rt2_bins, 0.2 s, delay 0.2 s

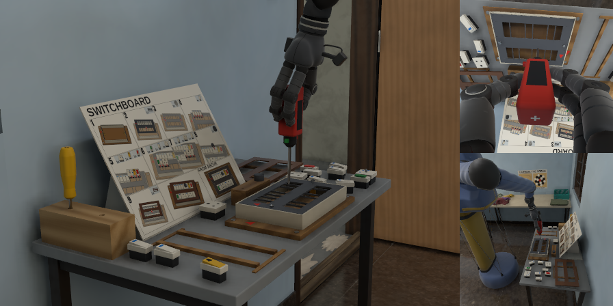R 646 -251 235, 26 -1 -97, 8 100 1, 35, tips 0 -29 176, 15 29 179, -15 29 178. Camera 136 995 467, 46 -86 -23, -88 -47 -2

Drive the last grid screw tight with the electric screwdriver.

0 125 95 127 128 128 127 221 128 128 128 128 128 128 128 128 128
